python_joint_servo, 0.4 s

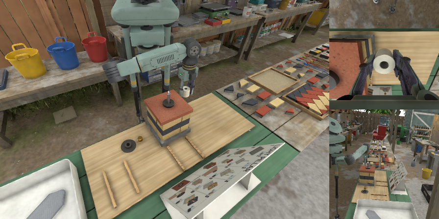R joints 34 105 -64 123 -63 103 -108, 524 186 191, 0 0 -100, -42 91 0, 45. Torso joints 617. Base. Camera 1176 -17 715, -70 9 -70, 12 99 1
arm.servo_j([0.585, 1.828, -1.110, 2.149, -1.092, 1.792, -1.891])
arm.gripper.move(0.045)
torso.move(0.617)
base.move(0.000, 0.000, 0.000)

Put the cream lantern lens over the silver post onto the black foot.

arm.servo_j([0.620, 1.973, -1.033, 1.839, -1.004, 1.930, -2.134])
arm.gripper.move(0.041)
torso.move(0.618)
